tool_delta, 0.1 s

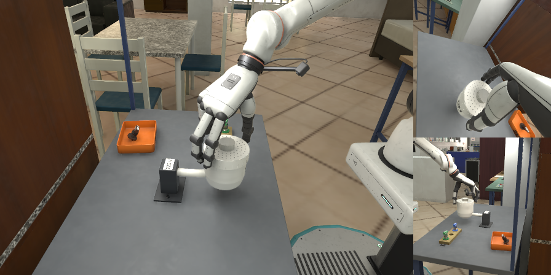R 61 407 579, -1 100 0, -75 0 -67, 127, tips 21 -7 176, 33 141 178, 9 141 178, -14 57 94, -30 56 85. Base. Camera 563, 1 55 84, 100 -3 0

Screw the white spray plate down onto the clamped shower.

R500500501501501458501t500500500i500499500m500499500r500500500l500500500 B500500500
